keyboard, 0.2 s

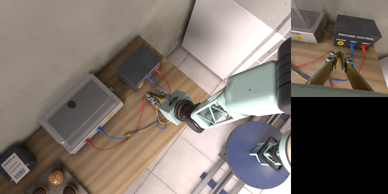R 31 1029 288, -49 74 46, 69 0 73, 12. Camera 1085, 0 97 26, 100 0 0

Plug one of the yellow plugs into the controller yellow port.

> a12 w12 x12
